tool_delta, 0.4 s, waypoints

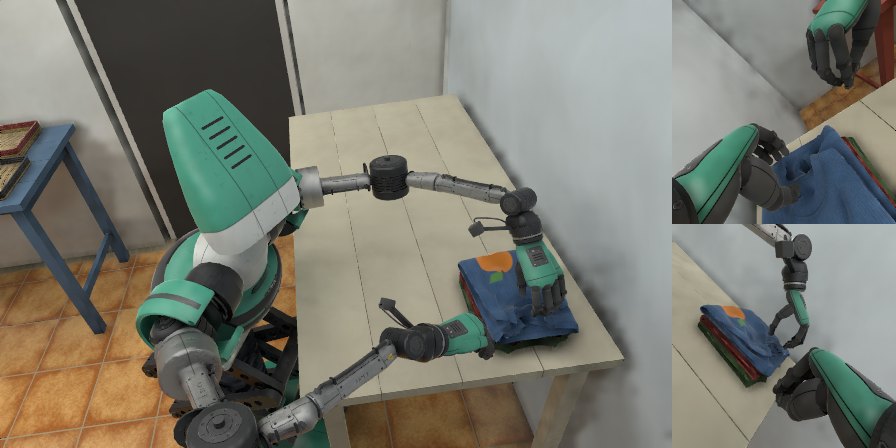R 186 851 589, 34 93 16, 84 -37 40, 0, tips 13 41 123, 22 49 125, 4 50 125, -12 50 122, -27 53 109. L 331 848 689, 7 100 0, -21 2 98, 42, tips 15 -18 125, 21 -75 125, 4 -75 125, -13 -76 121, -28 -78 109. Base. Camera 1751, -7 65 76, 99 11 0

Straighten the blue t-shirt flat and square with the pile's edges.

R500500500500500500501t500503499i500502500m500501500r500500500l500500500 L492513512497500501483t500486498i500509499m500506499r500504500l500504500 B500500500
